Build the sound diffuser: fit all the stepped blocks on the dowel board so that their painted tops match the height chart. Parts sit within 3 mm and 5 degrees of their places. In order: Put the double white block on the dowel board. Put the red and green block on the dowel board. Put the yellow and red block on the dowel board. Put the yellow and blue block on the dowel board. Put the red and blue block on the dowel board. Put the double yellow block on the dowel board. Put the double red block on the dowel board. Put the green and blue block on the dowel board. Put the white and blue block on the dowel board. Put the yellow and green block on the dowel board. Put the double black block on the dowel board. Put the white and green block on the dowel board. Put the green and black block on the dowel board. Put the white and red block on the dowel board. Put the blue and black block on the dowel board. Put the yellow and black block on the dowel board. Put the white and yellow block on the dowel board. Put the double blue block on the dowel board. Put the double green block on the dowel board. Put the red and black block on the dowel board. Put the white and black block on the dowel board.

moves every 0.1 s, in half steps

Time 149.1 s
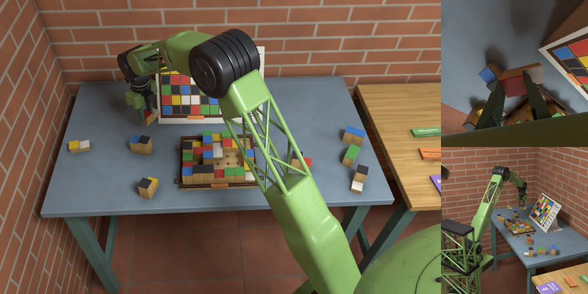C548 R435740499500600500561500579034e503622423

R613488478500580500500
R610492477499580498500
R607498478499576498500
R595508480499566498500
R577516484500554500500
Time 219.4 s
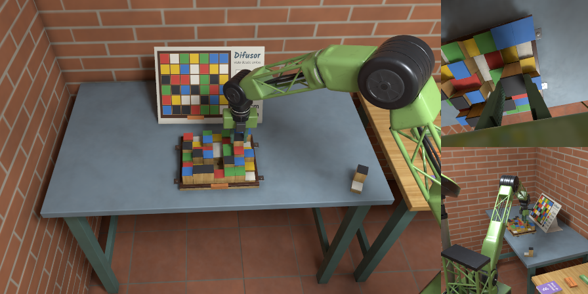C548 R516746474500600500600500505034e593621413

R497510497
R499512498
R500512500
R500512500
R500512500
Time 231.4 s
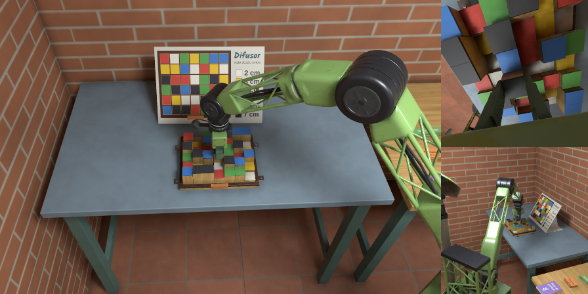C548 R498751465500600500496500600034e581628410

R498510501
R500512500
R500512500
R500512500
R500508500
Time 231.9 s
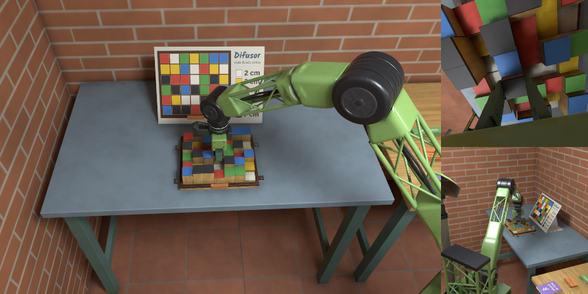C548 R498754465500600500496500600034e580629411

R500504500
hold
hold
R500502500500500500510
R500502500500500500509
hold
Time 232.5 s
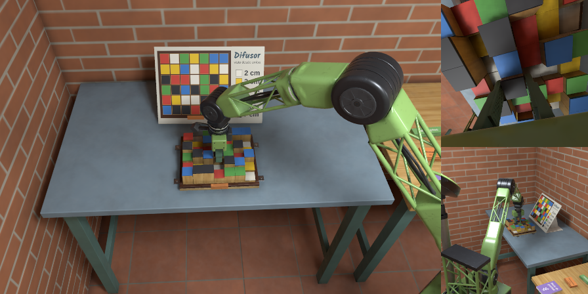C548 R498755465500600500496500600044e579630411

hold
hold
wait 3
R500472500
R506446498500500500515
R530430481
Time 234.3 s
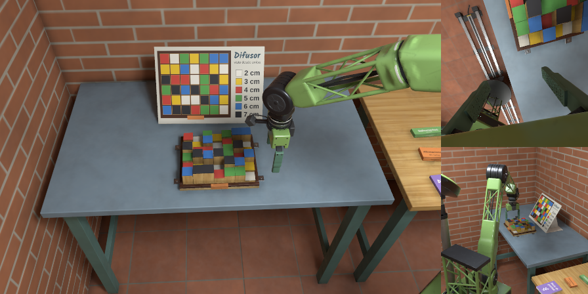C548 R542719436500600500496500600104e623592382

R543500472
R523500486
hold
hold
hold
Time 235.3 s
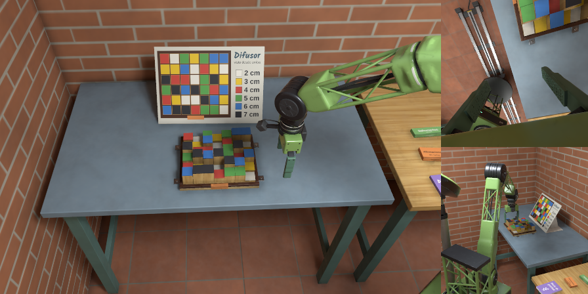C548 R548719432500600499496501600104e627590379

hold
hold
hold
hold
hold
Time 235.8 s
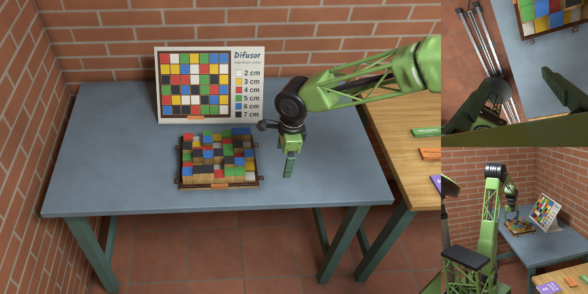C548 R548719432500600499496501600104e627590379

done
